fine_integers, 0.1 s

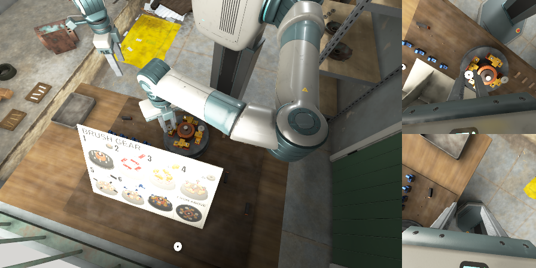R 435 -272 153, 0 0 -100, -76 -65 0, 72. L 525 67 128, 0 0 -100, -88 48 0, 23. Base. Camera 729 333 746, -37 -23 -90, -59 81 3
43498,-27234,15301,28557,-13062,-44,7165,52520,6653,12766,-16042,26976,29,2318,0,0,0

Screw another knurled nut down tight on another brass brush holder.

43497,-27236,15299,28562,-13061,-22,7165,52542,6613,12682,-16975,26404,51,11,0,-4,1
